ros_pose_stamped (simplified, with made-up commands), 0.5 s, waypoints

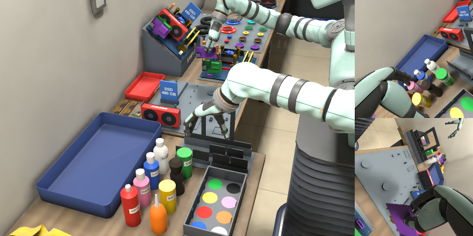R 601 -225 160, 35 -9 -93, -1 99 -10, 7, tips 13 30 104, 18 50 105, 4 49 106. L 424 407 234, -6 0 -100, -100 0 6, 81, tips 13 10 103, 18 -89 104, 3 -90 105. Base. Camera 216 1151 841, 30 -76 -58, -94 -34 -4
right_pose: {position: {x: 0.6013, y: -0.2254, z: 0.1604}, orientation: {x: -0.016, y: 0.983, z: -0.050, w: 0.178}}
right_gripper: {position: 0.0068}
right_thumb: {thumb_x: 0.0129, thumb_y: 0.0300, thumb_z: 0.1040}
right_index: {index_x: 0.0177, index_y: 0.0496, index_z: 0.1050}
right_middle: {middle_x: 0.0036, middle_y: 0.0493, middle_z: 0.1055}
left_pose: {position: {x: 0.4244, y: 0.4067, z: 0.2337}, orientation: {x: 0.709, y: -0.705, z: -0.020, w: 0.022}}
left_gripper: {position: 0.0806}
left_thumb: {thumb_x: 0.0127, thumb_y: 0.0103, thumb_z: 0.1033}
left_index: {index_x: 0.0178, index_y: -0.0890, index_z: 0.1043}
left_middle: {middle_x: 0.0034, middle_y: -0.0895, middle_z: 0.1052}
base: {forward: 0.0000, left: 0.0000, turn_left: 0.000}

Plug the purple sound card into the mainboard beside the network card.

right_pose: {position: {x: 0.5908, y: -0.2589, z: 0.0894}, orientation: {x: -0.016, y: 0.984, z: -0.047, w: 0.171}}
right_gripper: {position: 0.0000}
right_thumb: {thumb_x: 0.0138, thumb_y: 0.0438, thumb_z: 0.0989}
right_index: {index_x: 0.0171, index_y: 0.0400, index_z: 0.1013}
right_middle: {middle_x: 0.0038, middle_y: 0.0435, middle_z: 0.1032}
left_pose: {position: {x: 0.4245, y: 0.4064, z: 0.2336}, orientation: {x: 0.709, y: -0.705, z: -0.021, w: 0.021}}
